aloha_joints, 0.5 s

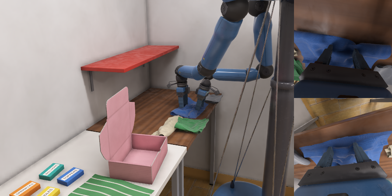R joints -23 -16 109 -4 -80 19, 370 -111 30, 24 2 -97, -8 100 0, 64. L joints -38 30 52 3 -86 -138, 480 -106 31, -7 0 -100, 8 -100 0, 63. Torso joints 762. Base. Camera -281 1459 642, 53 -79 -31, -84 -54 -5
[-0.657, 0.529, 0.912, 0.045, -1.495, -2.414, 0.67, -0.402, -0.272, 1.898, -0.078, -1.396, 0.327, 0.68, 0.762, 0.000, 0.000, 0.000]

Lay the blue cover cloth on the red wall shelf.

[-0.656, 0.551, 0.818, 0.052, -1.420, -2.432, 0.67, -0.402, -0.269, 1.844, -0.079, -1.346, 0.335, 0.68, 0.762, 0.000, 0.000, 0.000]
